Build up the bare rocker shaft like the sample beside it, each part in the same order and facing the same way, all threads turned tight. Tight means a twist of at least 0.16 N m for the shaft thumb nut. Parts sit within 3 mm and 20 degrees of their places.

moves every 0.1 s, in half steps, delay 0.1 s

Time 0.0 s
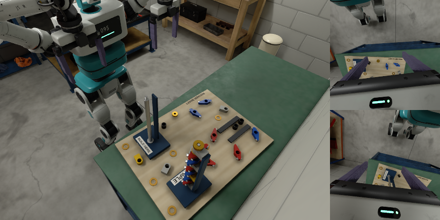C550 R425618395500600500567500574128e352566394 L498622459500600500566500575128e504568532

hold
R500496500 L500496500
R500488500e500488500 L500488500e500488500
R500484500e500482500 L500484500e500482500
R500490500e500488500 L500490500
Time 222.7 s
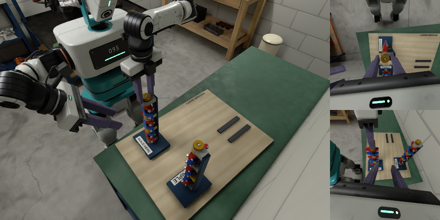C550 R461618339560574529544500410046e355602336 L480627371500600501561499580041e515576436

L500500500500386500500
L500498500500386498500
L500500500500386498500
L500500500500386500500e484476512
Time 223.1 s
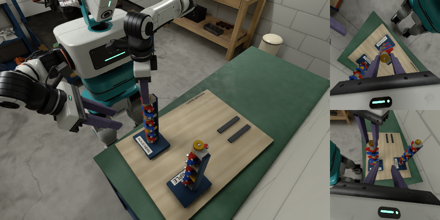C550 R461618339560574529544500410046e355602336 L480627371500600501479499598041e512571438

L500500500500386500500
L500500500500386500500
L500500500500388500500
L500500500500388498500e475472512
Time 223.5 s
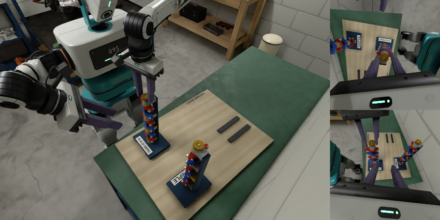C550 R461618339560574529544500410046e355602336 L480627371500600501412499548041e508566440

L500500500500386498500
L500500500500386498500
L500500500500386500500e469476510
L500500500500386500500
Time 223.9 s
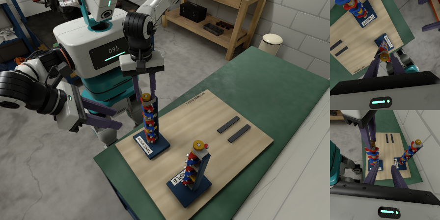C550 R461618339560574529544500410046e355602336 L480627371500600501406500466041e503561442

L500500500500388498500
L500500500500388498500
L500500500500386500500e478490505
L500500500500394500460e496498501
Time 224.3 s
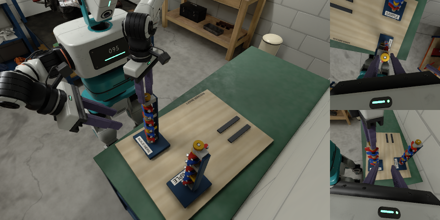C550 R461618339560574529544500410046e355602336 L480627371500600500464500407041e496556444

L500500500500434500500
L500500500500476500500
hold
hold
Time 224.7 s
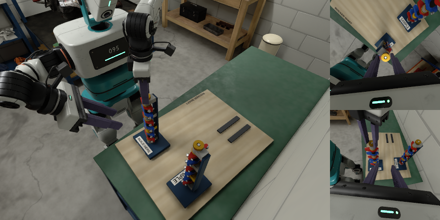C550 R461618339560574529544500410046e355602336 L480627371500600500504500400032e495555445

hold
hold
hold
L501500504502548500500
L503500506502596500500
